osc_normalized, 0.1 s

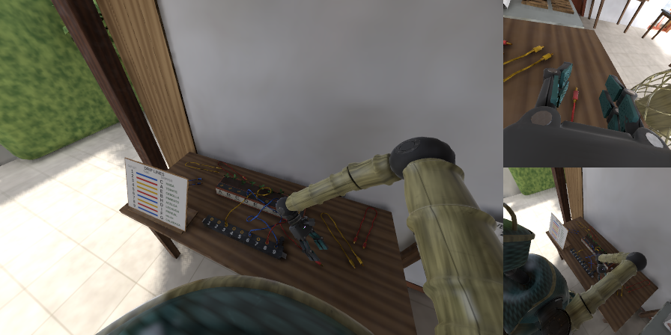R 520 -114 101, -38 -78 -49, -90 44 1, 60. Base. Head 23 42. Camera 128 33 862, 69 29 -67, 39 -92 0

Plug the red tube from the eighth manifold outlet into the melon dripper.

[-0.001, -0.008, -0.069, -0.038, 0.007, 0.043, -0.07, 0.000, 0.000, 0.000, 0.000, 0.000]
